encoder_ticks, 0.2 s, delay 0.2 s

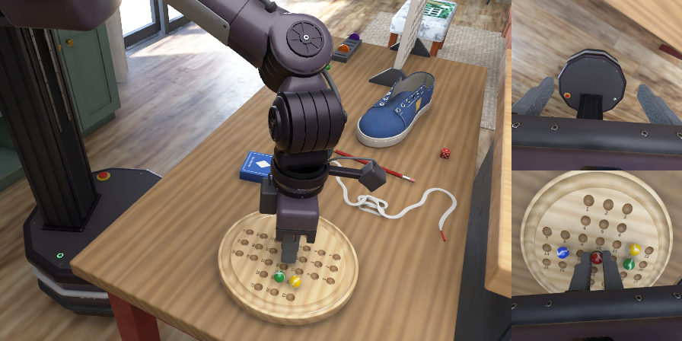R joints -65 138 13 52 -47 48 108, 551 -567 33, 0 0 -100, 0 -100 0, 14. L joints 131 14 -105 111 -71 35 -172, 376 -5 186, 0 0 -100, 0 -100 0, 110. Torso joints 591. Camera 508 -955 474, -2 79 -62, 100 5 4
1309,3620,2201,2644,1518,2595,3272,14,3536,2209,858,3315,1238,2447,91,110,591

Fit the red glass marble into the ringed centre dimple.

1307,3619,2202,2644,1519,2594,3273,26,3536,2209,858,3315,1238,2447,91,110,591
